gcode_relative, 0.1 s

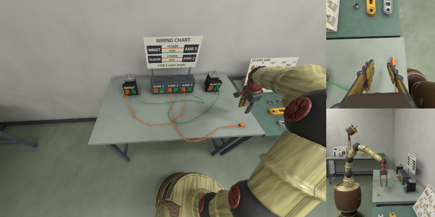R 615 -199 128, 11 -31 -94, -94 -33 0, 42. Camera 48 210 703, 58 16 -80, 26 -96 0

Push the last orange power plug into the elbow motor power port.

G91 G1 X-7.0 Y-1.1 Z-6.8
